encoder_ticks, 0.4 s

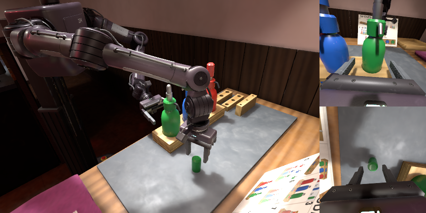R joints 90 26 -125 43 -63 24 54, 625 -339 86, 0 0 -100, -86 51 0, 56. L joints 62 19 -122 90 40 -23 -114, 495 -143 115, 64 -74 -21, -76 -65 0, 104. Torso joints 785. Base. Camera 582 -803 585, -13 84 -53, 99 10 -8
3068,2348,622,2542,1326,2327,2662,56,2757,2260,657,3077,2498,1785,750,104,785,0,0,2048

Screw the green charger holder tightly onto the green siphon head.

3021,2325,621,2495,1355,2330,2660,56,2737,2176,697,2945,2441,1810,802,104,785,0,0,2048
